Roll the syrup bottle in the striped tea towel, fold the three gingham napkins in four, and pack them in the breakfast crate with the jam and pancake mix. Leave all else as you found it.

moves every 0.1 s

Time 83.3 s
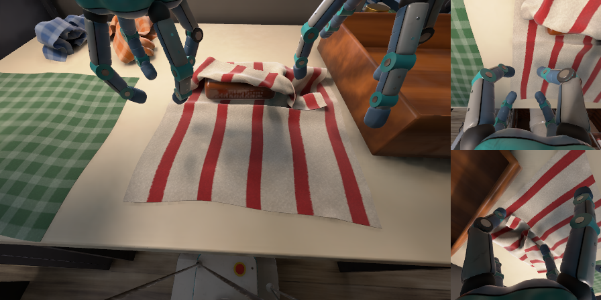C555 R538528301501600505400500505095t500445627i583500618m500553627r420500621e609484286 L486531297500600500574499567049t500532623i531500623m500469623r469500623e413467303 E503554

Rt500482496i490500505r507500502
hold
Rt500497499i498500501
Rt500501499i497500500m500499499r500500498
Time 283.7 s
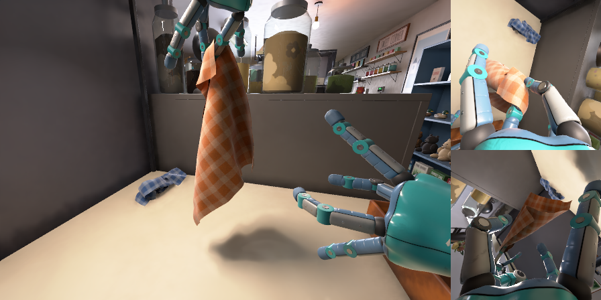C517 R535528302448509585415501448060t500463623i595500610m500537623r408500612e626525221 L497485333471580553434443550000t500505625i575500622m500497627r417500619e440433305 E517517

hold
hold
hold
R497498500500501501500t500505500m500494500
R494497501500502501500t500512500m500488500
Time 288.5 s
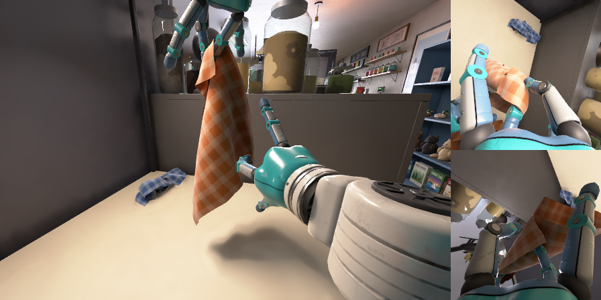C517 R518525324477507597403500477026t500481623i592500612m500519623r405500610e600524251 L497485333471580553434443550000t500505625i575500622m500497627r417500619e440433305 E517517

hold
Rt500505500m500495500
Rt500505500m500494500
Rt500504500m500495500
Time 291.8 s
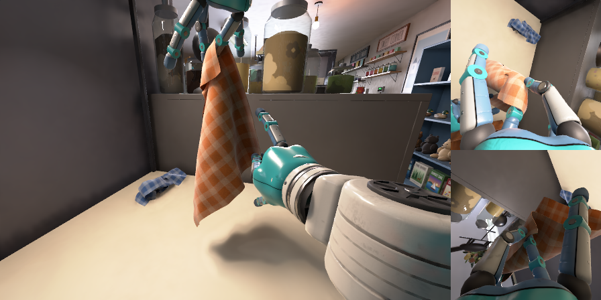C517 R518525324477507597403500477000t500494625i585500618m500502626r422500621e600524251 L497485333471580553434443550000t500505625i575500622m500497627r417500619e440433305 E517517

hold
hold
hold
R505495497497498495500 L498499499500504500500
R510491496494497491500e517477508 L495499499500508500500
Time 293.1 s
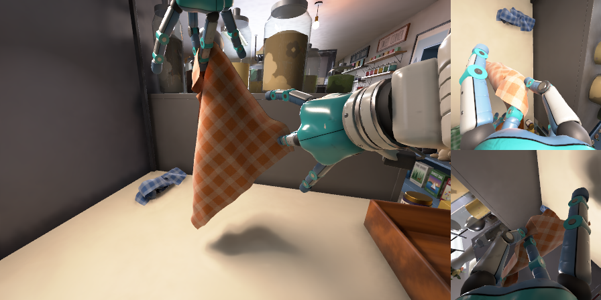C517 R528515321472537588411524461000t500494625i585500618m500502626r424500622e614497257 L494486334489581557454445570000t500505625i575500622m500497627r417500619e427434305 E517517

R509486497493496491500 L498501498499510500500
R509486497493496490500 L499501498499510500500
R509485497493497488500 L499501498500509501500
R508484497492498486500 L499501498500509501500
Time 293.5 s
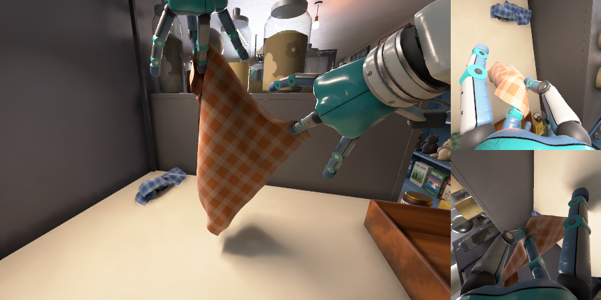C517 R532510320475551582418534454000t500494625i585500618m500502626r424500622e616483258 L493487333496582557465445576000t500505625i575500622m500497627r417500619e423435305 E517517

R509483498491498485500 L499502498500510500500
R509483498491498484500 L499502497500510500500
R509482497492498485500 L500502497500509501500
R509481497492498485500 L501503497500509501500
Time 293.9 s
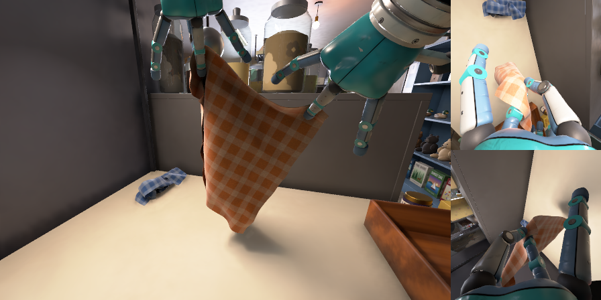C517 R537504319486565575429545447000t500494625i585500618m500502626r424500622e615467260 L494489332504582557477445580000t500505625i575500622m500497627r417500619e419436305 E517517

R509481498492499485500e490465501 L501504497500509501500
R507482498492499485500e487468502 L501504497501510500500
R506482498492499485500 L501504497501510500500
R505482499491498485500 L501504497500509501500
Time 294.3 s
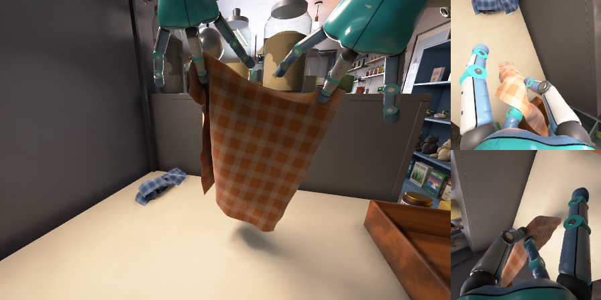C517 R540497318500575566441554440000t500494625i585500618m500502626r424500622e610454260 L494491332511582557489445582000t500505625i575500622m500497627r417500619e416438305 E517517

R503482500491498485500 L502505496500509501500
R502483500492499486500 L502505497500509499500
R500484500496502491500 L502506497500506493500
R499484500499505496500 L502509496499502486500
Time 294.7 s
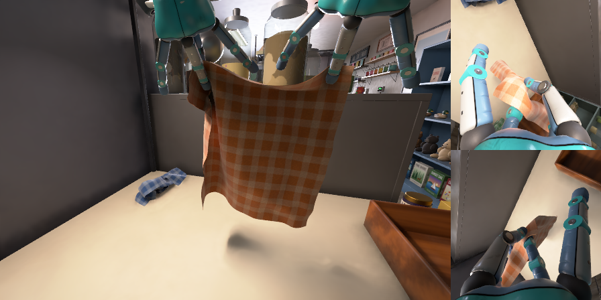C517 R541490318514580559449557435000t500494625i585500618m500502626r424500622e603446262 L496495330522581555494445583000t500505625i575500622m500497627r417500619e412441305 E517517

R498484500500507499500 L504511495499500482500
R498484501500507500500 L505513495498499482500e482515499
R498483502501507500500 L506514495498500482500
R498484502501507500500 L507515495499500482500
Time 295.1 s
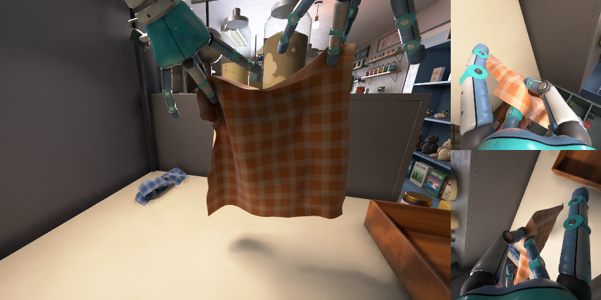C517 R541484319520579557443557441000t500494625i585500618m500502626r424500622e598442262 L499501328543573552480451585000t500505625i575500622m500497627r417500619e404448305 E517517

R497485501501507500500 L507516495499500482500
R497487501501507500500 L508515494499500482500
R497489501501507500500 L508514494499500483500
R497490501501507500500 L508513494498500483500
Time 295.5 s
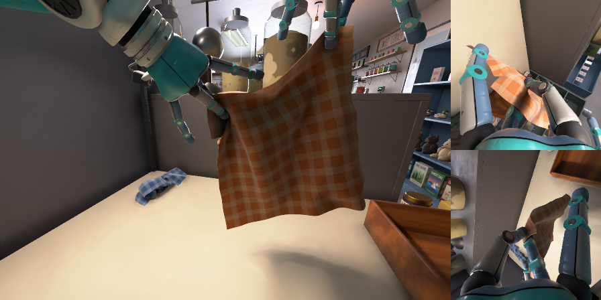C517 R540479320526579556437558448000t500494625i585500618m500502626r424500622e594439263 L503507326561561551468460586000t500505625i575500622m500497627r417500619e399460306 E517517

R498491501501508500500 L507510494497499482500
R498492501501508500500 L507509495496499483500
R497492501502508501500e494498501 L508509495496500483500e492540498
R498493501502508501500e490496501 L509509494496500483500e493547495
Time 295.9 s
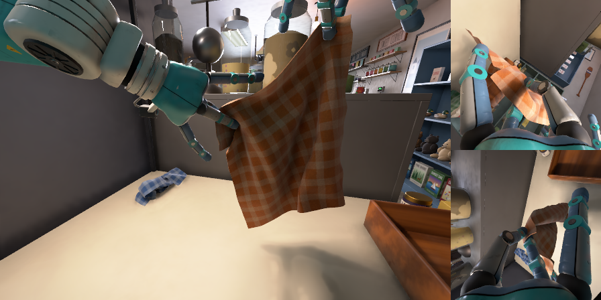C517 R539476321531578554431558457000t500494625i585500618m500502626r424500622e590438264 L507511324574546548459475588000t500505625i575500622m500497627r417500619e395474306 E517517

R498494501502508501500 L509509494495500483500e494551493
R497495501502508500500 L510508494495500483500e496561488
R497496501502508501500 L510507494496500483500e500578478
R497496501502508501500 L508506495496499484500e504583469
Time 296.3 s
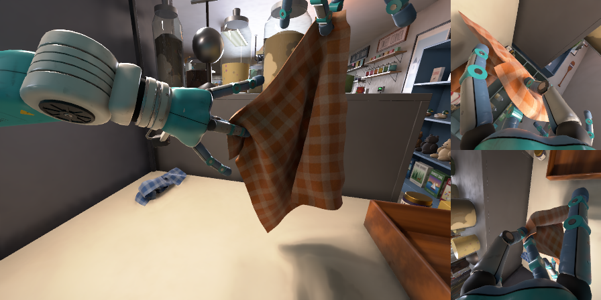C517 R538475322537577552426558467000t500494625i585500618m500502626r424500622e585436264 L511514321584530546454493589000t500505625i575500622m500497627r417500619e394501300 E517517

L504504497497499490500e504555476
R499498499501501500500
R501499499
hold
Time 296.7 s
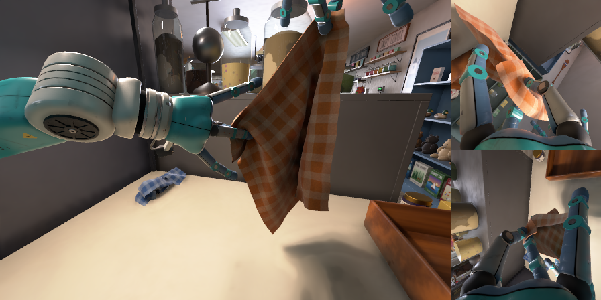C517 R538474322538576552425558469000t500494625i585500618m500503626r424500622e584436265 L512515321585526546453497588000t500505625i575500622m500497627r417500619e395514295 E517517

hold
hold
hold
hold
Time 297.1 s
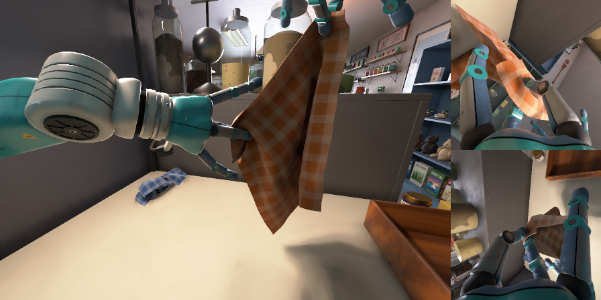C517 R538475322538576552425558469000t500494625i585500618m500503626r424500622e584436265 L512515321585526546453497588000t500505625i575500622m500497627r417500619e395514295 E517517

hold
hold
hold
hold
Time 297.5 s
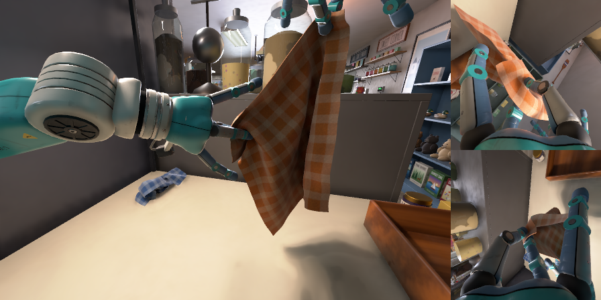C517 R538475322538576552425558469000t500494625i585500618m500503626r424500622e584436265 L512515321585526546453497588000t500505625i575500622m500497627r417500619e395514295 E517517

hold
hold
hold
hold
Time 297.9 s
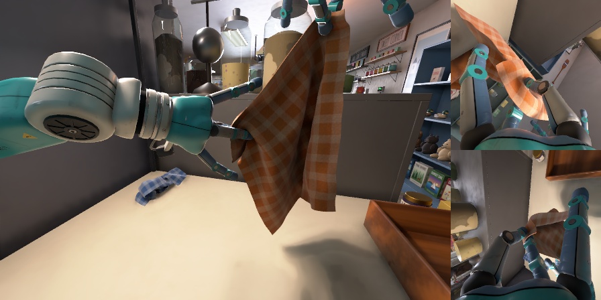C517 R538475322538576552425558469000t500494625i585500618m500503626r424500622e584436265 L512515321585526546453497588000t500505625i575500622m500497627r417500619e395514295 E517517

hold
hold
hold
hold
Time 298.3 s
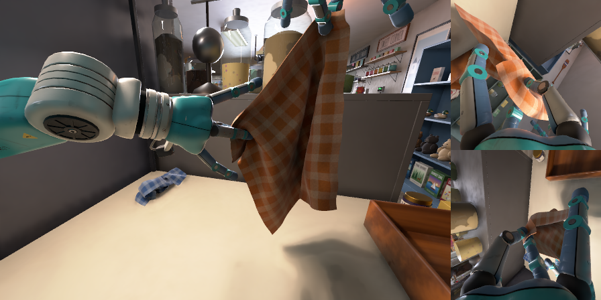C517 R538475322538576552425558469000t500494625i585500618m500503626r424500622e584436265 L512515321585526546453497588000t500505625i575500622m500497627r417500619e395514295 E517517

hold
hold
hold
hold
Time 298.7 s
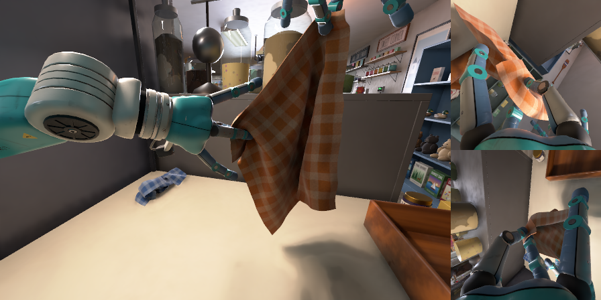C517 R538475322538576552425558469000t500494625i585500618m500503626r424500622e584436265 L512515321585526546453497588000t500505625i575500622m500497627r417500619e395514295 E517517

hold
hold
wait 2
L502500499e503508497
L504501498501500499500e507515494
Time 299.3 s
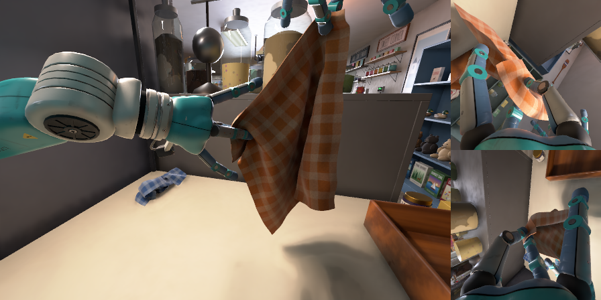C517 R538475322538576552425558469000t500494625i585500618m500503626r424500622e584436265 L512515321585526546453497588000t500505625i575500622m500497627r417500619e396516294 E517517

L507502498501500498500e509519493
L508502498501500498500e511521491
L507502498e511520491
L505502499501500499500e509517491
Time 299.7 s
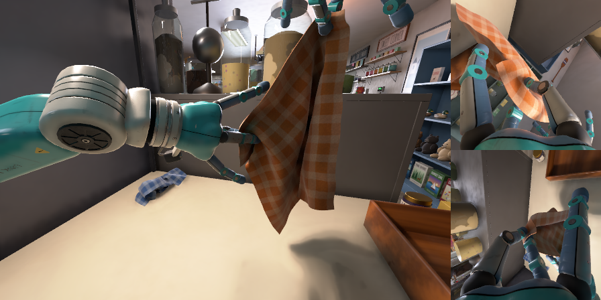C517 R538475322538576552425558469000t500494625i585500618m500503626r424500622e584436265 L515516321586523546453497588000t500505625i575500622m500497627r417500619e400524291 E517517

hold
hold
hold
hold
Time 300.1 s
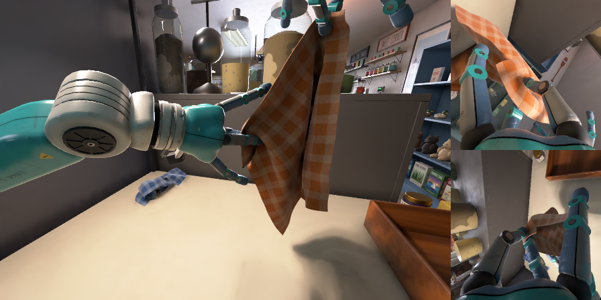C517 R538475322538576552425558469000t500494625i585500618m500503626r424500622e584436265 L516517321586523546453496588000t500505625i575500622m500497627r417500619e401526290 E517517

L500499498t500487491i504500498m500521487r496500497e502507495
L499500498500500499500t500502496i512500494m500503495e503510492
Lt500516499i515500492m500484498r491500493e502510492
L498499498t500518499i517500488m500478497
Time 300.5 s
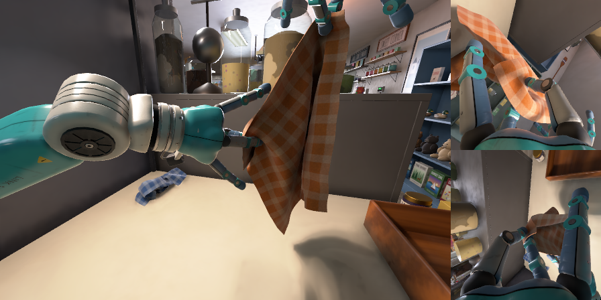C517 R538475322538576552425558469000t500494625i585500618m500503626r424500622e584436265 L516517321586522546453497588000t500509622i585500618m500496625r416500618e402529287 E517517

Lt500519500m500476496e501508493
L498499498501500499500t500508500m500486499
Li506500495m500495500e502508492
L499499499i506500495r495500496
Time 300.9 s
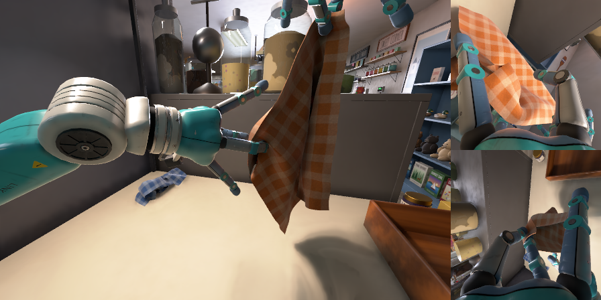C517 R538475322538576552425558469000t500494625i585500618m500503626r424500622e584436265 L515517320586521546453497588036t500525623i592500612m500475623r412500615e402532284 E517517

L499499499t500499500e503507494
Li502500498
hold
hold
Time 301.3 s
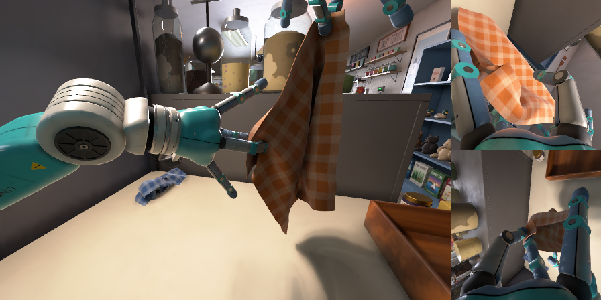C517 R538475322538576552425558469000t500494625i585500618m500503626r424500622e584436265 L515517320586521546453497588034t500524623i596500609m500476623r410500614e403534283 E517517

R502498499 L498501497r497500497
R504498499 L496502496500501499500e496505491
R506498499 L494503494501502499500r498500498e494507488
R507498500 L492504493501502499500r496500497e492506487
